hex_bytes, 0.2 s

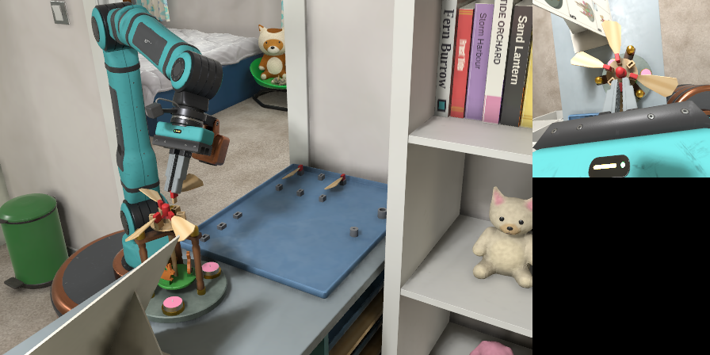R -209 479 1019, -25 86 -44, -87 0 49, 7. Camera 1494, -2 42 91, 100 6 0

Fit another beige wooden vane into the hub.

7FE7FB812800800800FFF
